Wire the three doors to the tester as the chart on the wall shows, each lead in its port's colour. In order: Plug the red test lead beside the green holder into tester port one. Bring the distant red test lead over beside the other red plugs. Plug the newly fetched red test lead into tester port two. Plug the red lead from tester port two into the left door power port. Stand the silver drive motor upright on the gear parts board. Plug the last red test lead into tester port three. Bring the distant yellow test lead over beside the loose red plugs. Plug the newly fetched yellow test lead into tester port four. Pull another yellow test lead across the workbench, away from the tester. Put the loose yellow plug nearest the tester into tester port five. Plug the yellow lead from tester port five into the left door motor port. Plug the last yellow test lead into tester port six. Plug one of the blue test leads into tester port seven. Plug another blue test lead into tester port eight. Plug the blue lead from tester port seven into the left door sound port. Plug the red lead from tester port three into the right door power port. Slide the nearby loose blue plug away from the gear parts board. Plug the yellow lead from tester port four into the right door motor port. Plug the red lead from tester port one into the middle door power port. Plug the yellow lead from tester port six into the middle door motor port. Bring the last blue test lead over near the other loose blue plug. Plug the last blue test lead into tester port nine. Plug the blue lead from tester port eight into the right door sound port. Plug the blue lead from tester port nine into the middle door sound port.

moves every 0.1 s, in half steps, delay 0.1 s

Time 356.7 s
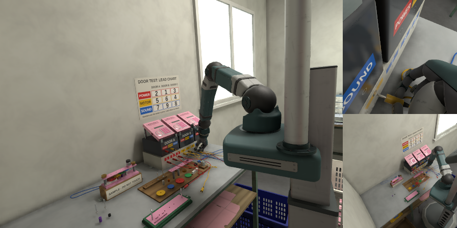C510 R536625552441581494563550559000t517535607i522555608m506546562e561492493

Rt502514492i499488493
Rt503516491i501486491
R500500503t503518489i503484489
Rt504518489i504483489
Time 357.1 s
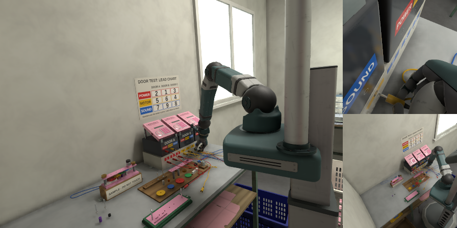C510 R535625552441581494563550559000t516536607i519556608m506546562e561492493

Rt503515492i503486492
R498498501501500502500t503511494i502489494
R497498503505504503500t502509495i502491495
R496496501508508506500t502508496i502493496
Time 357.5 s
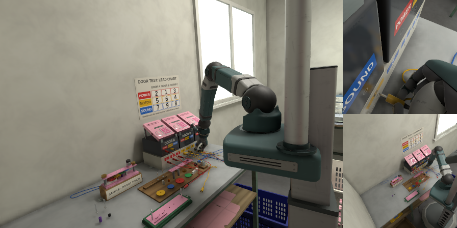C510 R535625552441580496563550559000t517535607i519556608m506546562e561492493

R494496500512512508500t502506497i501494497
R494496500514512509500
R494496500512510508500t501505498i500495497
R494496500509510508500t501504498m500499501
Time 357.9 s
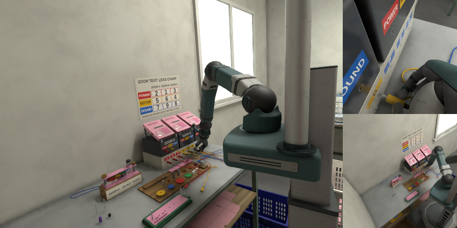C510 R535624552436576509565549558001t517535607i518556609m506546562e561491493

R496496501507506505500i501495498m500499502
Ri501495498m500499503
Rt501504499
R497500503t501503499m500500502
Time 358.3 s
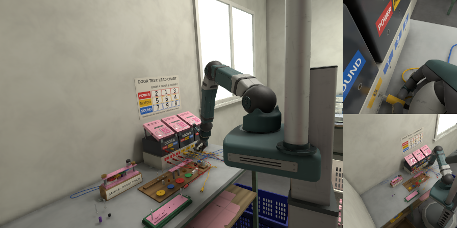C510 R534624552435575511565548558001t517535607i518557609m507544565e561491493

Rt501506498i501493497m500500502
Rt502513493i503487492
Rt503519488i504481487
Rt503521486i505479485m500500498
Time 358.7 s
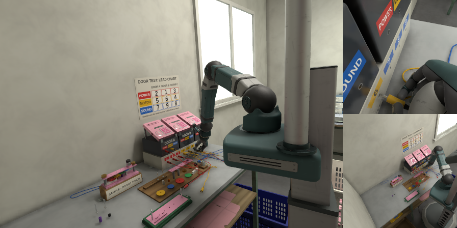C510 R534624552435575511565548558000t517536606i518556609m507544567e561491493

Rm500500497
hold
Rm500501498
hold
R501498502496496495500
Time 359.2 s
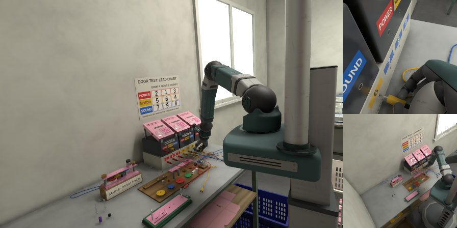C510 R534624552435575511565548558000t516536606i518557609m507545563e561491493

R504494499492492494500
R506492498491492492500
R503492497492496497500t503518490i504482488m500500499
R502494499493500498500t503514493i503485491m500500498
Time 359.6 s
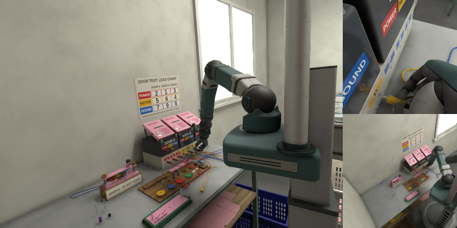C510 R535623551437578505565549558000t516536606i518556609m507545563e561490492

R500496500494500500500t502510495i502488493
R500498500t502511494
Rm500500501
R500500500500500500500
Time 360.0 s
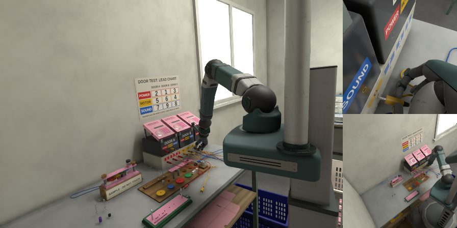C510 R535622551438578502565550557000t516535607i526555609m507545561e561489492

Ri494491494
hold
hold
R502500499i501488492
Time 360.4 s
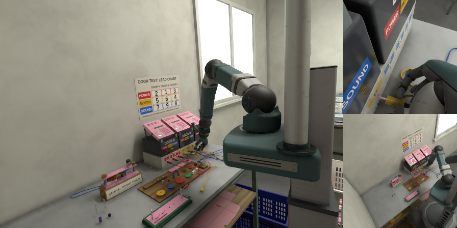C510 R535622551438578502565550557000t516536607i519556610m507545562e561489492

hold
hold
R500498500499498498500
R501498502492490494500
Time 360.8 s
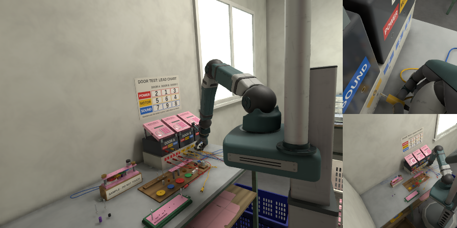C510 R535622551438579502565550557000t516536607i518556609m507545562e561489492

R501498502485482489500
R503500500488486492500
hold
R500500500
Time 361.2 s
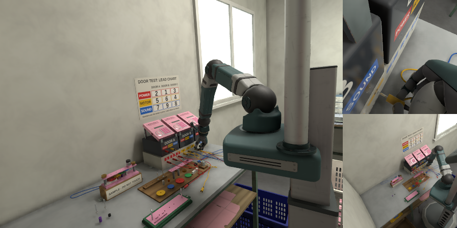C510 R536622551443581491563551559000t516536607i518556609m507545562e562490492

hold
R500500500499500498500
R498500501492498497500
R498500501485498495500
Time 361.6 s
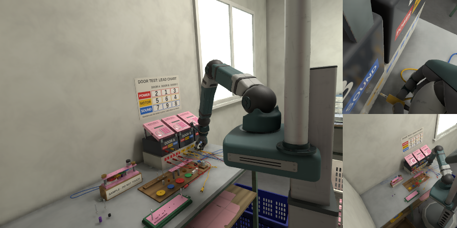C510 R536622551443582490563551558000t516536607i518556609m507545562e562490492

R497500500486500496500
hold
hold
hold
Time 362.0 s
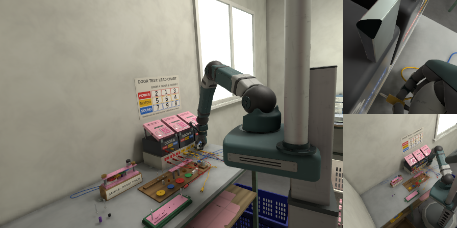C510 R535622551445582484564554555000t516536607i518556609m507545562e561491493

R500502500504498502500
R500502500508498503500
R497502503507500502500
R495500504
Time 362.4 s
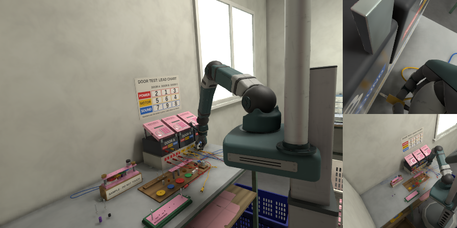C510 R535622551444582487563552557000t516536607i518556609m507545562e561491493

R495500504
R497500505
R495500507
Rt503514493i503486491
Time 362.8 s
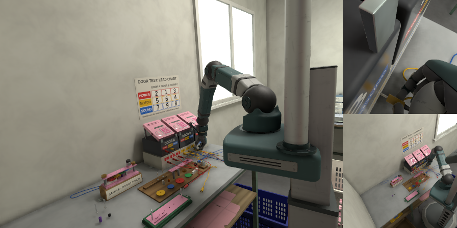C510 R535622551444582487563553557000t516536607i518556609m507545562e561491493

R494500505t504516491i504484489
Rt504518490i504483488
Rt504519488i504481486
Rt505521487i505479485
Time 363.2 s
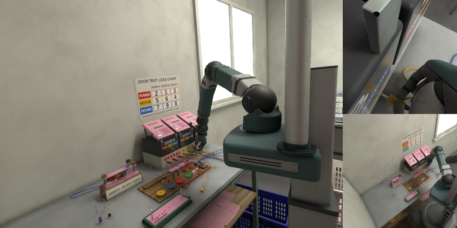C510 R534623551444582487563553557000t515536607i518556609m507545562e561491493

R497498505t505522486i505479484
R501498502
R506498498
R504500499
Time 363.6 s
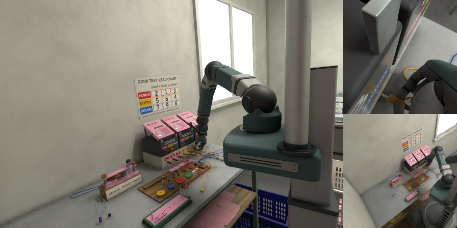C510 R535622551444582487563552557000t516536607i518556609m507545562e561491493

R501500502t504519489i504481487
R497500503t503515492i503485490m500500499
R495500504t503511494i502488492
R495500504
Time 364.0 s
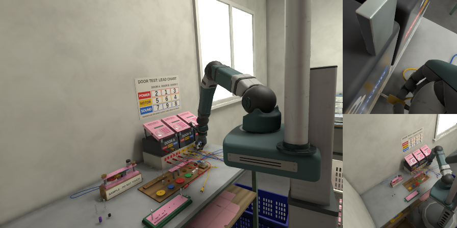C510 R535622552444582487563553557000t516536607i519556610m507545562e561491493

R495500504
Rt502513493i498486491m500500501
Rt503515491i497484489
Rt504517490i499482487
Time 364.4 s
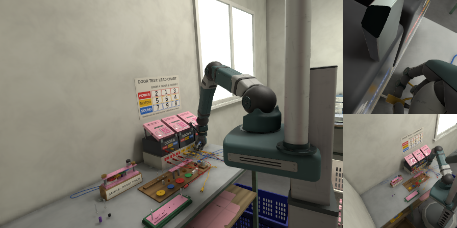C510 R534622552444582487563553557000t515536607i520556610m507545562e561492493

Rt505515491i503484489
Rt504517490i503483488
R498498504496500498500t504513493i503486491m500500499
R494494508486498496500
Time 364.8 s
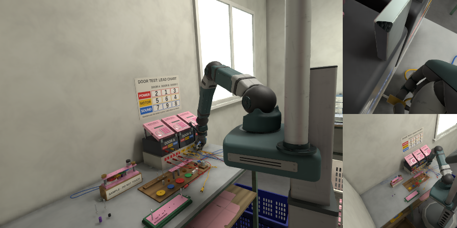C510 R534622552444582487563553557000t515536607i519556609m507545562e561492493

R489496512486498496500t504515491i503484489m500499500
R486498515496500498500t504517490i504483488m500500501
R488500513504500502500t504519488i504481486
R486500515507500502500t505521487i504479484
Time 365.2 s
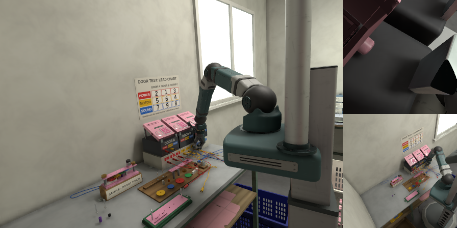C510 R533622553445582481564555554000t514536606i519556609m507545562e560493493

R486502515508500503500t506522486i505478483
R488502513510498502500
R491500511507498502500
hold
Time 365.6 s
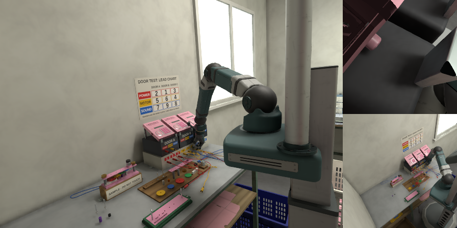C510 R532622555444582486563553557000t513536606i519556609m507545563e560493493

hold
R497500505t505516491i504484489
R500500503t501505498i501495497
Rt500499500i500501500
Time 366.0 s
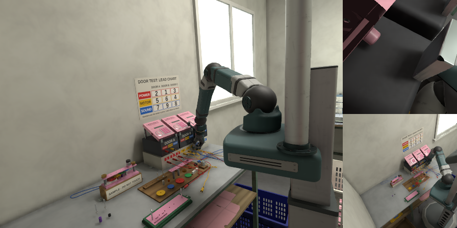C510 R532622555444582486563553558000t513536606i518556609m507545563e560493493

R498500501t500496500i500503500
Rt500495500i499506500m500500501
Rt502491501i499511499m500499505
Rt503494500i499508498m500499506
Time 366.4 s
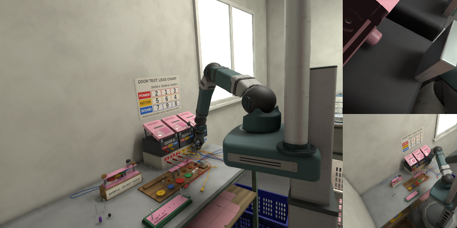C510 R531622555444582486562553558009t513530606i518562609m507545564e560493493

R503496500t504498500i500503499m500500506
R513484499500502500500t503502500m500500506
R526472496500506500500t502502500i500499500m500499505
R539464487500508500500
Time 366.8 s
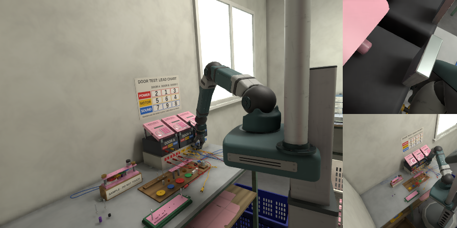C510 R535618554443582488564553556011t517529607i517566608m507544573e561490492

R544464478500508500500
R540470476500506500500m500500501
R528480481
R515490490
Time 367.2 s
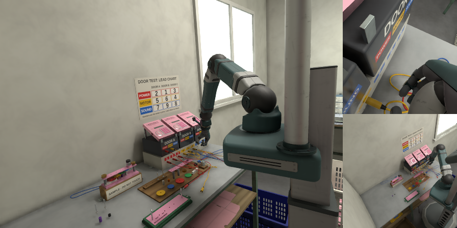C510 R542613550443582490566552554011t517529606i517566608m507543574e566482489

hold
hold
R505492496495486494500t500497500i500502500
R513480491489470491500t498487502i498514501
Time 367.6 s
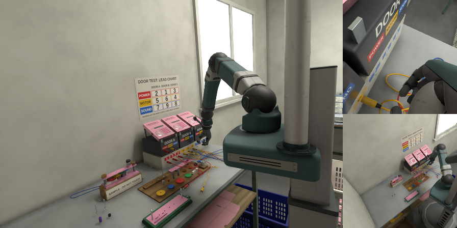C510 R543611549446583484563552557013t517527607i517567608m507543574e566481489

R522464486481444485500t498483510i498522514
R531452481474422483500t498480516i498519516
R534454478470410484500t499486513
R534466475467406489500i500502503
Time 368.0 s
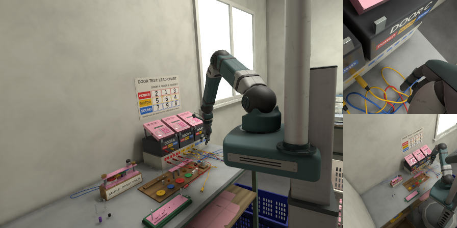C510 R550604544470582452538557573045t515507622i515589624m507543574e569479488

R534482475465404496500
R534492478464404502500
R533498477463406509500
R531500475462406514500
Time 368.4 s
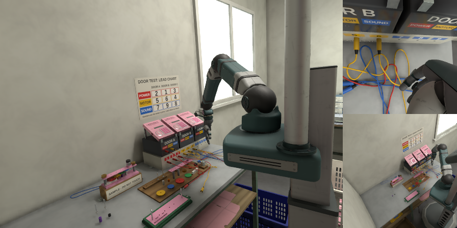C510 R559600538513567427488575565047t515505623i515589624m507543574e570486492

R533502474462408520500
R533502474461410526500
R533502474461412531500
R531502475461414537500
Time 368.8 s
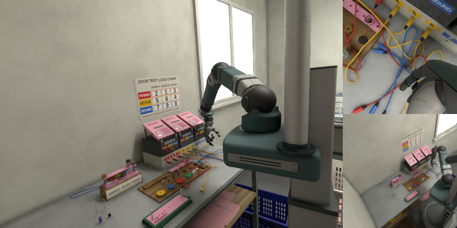C510 R567600533551553432443580520047t515504623i515589624m507543574e570495496

R532504472460418543500
R532508472459422547500
R532526472458424552500
R530546471458428558500
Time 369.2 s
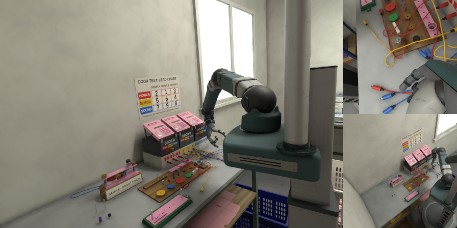C510 R575603528567557452426554460047t515504623i515589624m507543574e571504499

R530568471458434561500
R529580472460442561500
R521570479470458550500
R514548485481474536500
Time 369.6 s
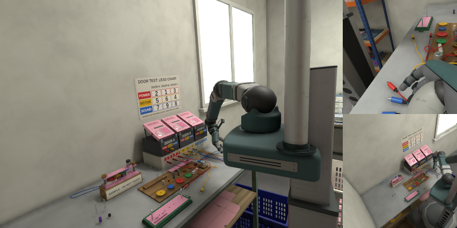C510 R581619523556573460439504421047t515504623i515589624m507543574e574521502

R505524493489488518500
R500508497497496505500
hold
hold
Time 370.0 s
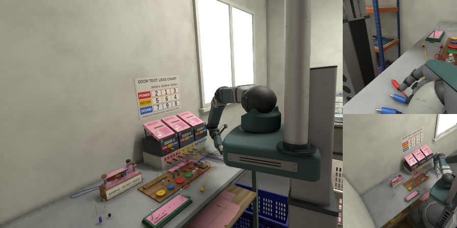C510 R581621522554574460442499419047t515504623i515589624m507543574e574525502

R499500498500500500500
hold
R503500503507500502500
R508500506517502504500
R516500510529502506500
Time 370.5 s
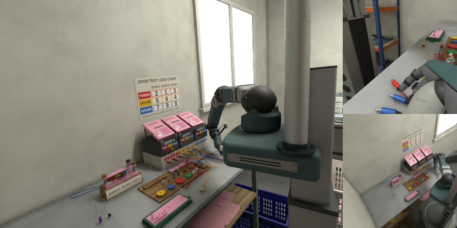C510 R581621523553576463442501419047t515504623i515589624m507543574e575521502

R520504511538502507500
R515512508532502506500
R504522499517500504500
R493522492506498500500
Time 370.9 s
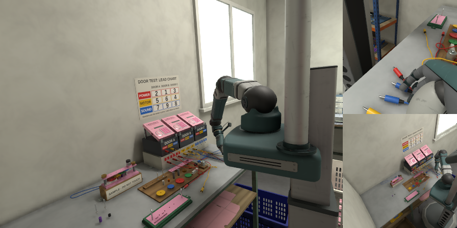C510 R584624525550584480441517421047t515504623i515589624m507543574e577510501

R485512486500496500500
R485502486500496500500
Ri500501500
R499498498
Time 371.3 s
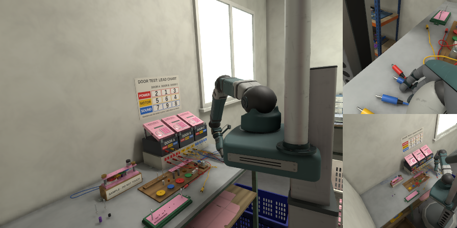C510 R582626523551584482442518420047t515504623i515589624m507543574e575510501

hold
hold
R500490500t500502498i500496494
R501482502497500500500t501509491i501488484
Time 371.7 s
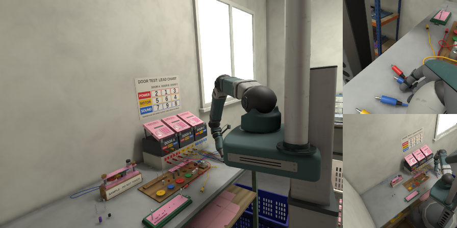C510 R582625523551584482442517420046t515505623i515588623m507543574e575509501

R510488505480504499500t501511484i501489485
R518502511464508495500t501511486i502491490
R518512511462508493500t500509491i501491497
R511514506471506494500t500509497i501489499
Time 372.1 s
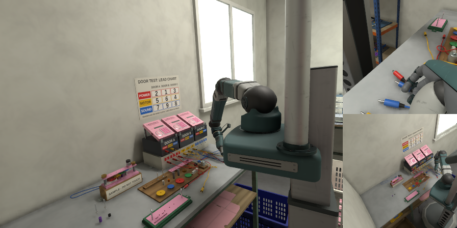C510 R585624524551579467440505420027t516517608i517575608m507543574e577523503

R504508502t501510499i500495500
Rt501508500i500496500
R498500501499500498500t500500499i501496498m500500499
R499500498t500498500i500498500m499500500
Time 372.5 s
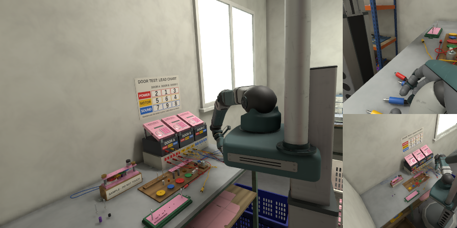C510 R586625524552574458438499421012t517528606i517566607m507543574e578530502

Rt501500500
Rt501502500m500500501
R499502498t500503499i501496499m501500500
R494508487500498500500t500502500i500499500
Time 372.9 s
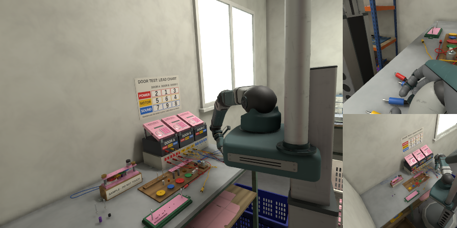C510 R586625524552574458438499421012t518528606i518565608m506543574e578530502

R490516474500496500500t500505499i501496499m500500499
R490526474t500500501i500502501m499500500
R494530481500498500500
R496526490t500498501m500500501
